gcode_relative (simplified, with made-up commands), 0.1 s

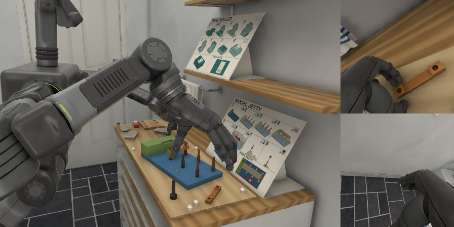R 400 -422 1053, 0 0 -100, 91 -42 0, 96, tips 15 -12 123, 21 106 124, 4 106 125, -13 107 122, -28 104 102. L 517 421 775, 0 0 -100, -90 -44 1, 33, tips 15 -22 124, 23 -70 125, 6 -70 125, -10 -40 66, -22 -39 60. Base. Camera 242 -919 1295, 18 95 -27, 98 -18 0

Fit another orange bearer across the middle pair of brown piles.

T2 G91 G1 X0.0 Y0.0 Z0.0 A0.0 B0.0 C0.0 S27.0
T2 M100 (index) 0.0 1.2 0.0
T2 M100 (middle) 0.0 1.4 0.0
